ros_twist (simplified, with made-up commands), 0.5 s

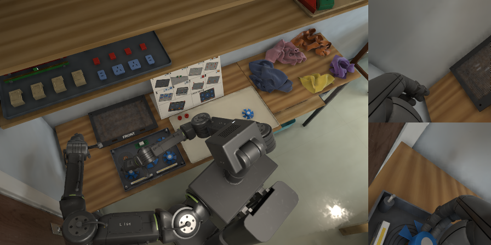R 453 185 48, 0 0 -100, 64 77 0, 28, tips 12 18 104, 20 58 106, 5 60 105, -8 36 47, -18 34 43. L 599 279 283, 0 0 -100, -97 26 0, 81, tips 13 10 103, 18 -89 104, 3 -90 105, -11 -90 102, -24 -88 86. Base. Camera 11 319 1362, 31 -36 -88, -71 -71 4

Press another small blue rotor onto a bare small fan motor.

right_twist: {linear: {x: -0.002, y: 0.003, z: -0.019}, angular: {x: 0.03, y: -0.02, z: 0.00}}
right_gripper: {position: 0.013}
right_thumb: {thumb_x: 0.000, thumb_y: 0.000, thumb_z: 0.000}
right_index: {index_x: 0.000, index_y: 0.000, index_z: 0.000}
right_middle: {middle_x: 0.000, middle_y: 0.000, middle_z: 0.000}
right_ring: {ring_x: 0.000, ring_y: 0.000, ring_z: 0.000}
right_little: {little_x: 0.000, little_y: 0.000, little_z: 0.000}
left_twist: {linear: {x: 0.000, y: 0.000, z: 0.000}, angular: {x: 0.00, y: 0.00, z: 0.00}}
left_gripper: {position: 0.081}
left_thumb: {thumb_x: 0.000, thumb_y: 0.000, thumb_z: 0.000}
left_index: {index_x: 0.000, index_y: 0.000, index_z: 0.000}
left_middle: {middle_x: 0.000, middle_y: 0.000, middle_z: 0.000}
left_ring: {ring_x: 0.000, ring_y: 0.000, ring_z: 0.000}
left_little: {little_x: 0.000, little_y: 0.000, little_z: 0.000}
cmd_vel: {linear: {x: 0.000, y: 0.000}, angular: {z: 0.000}}
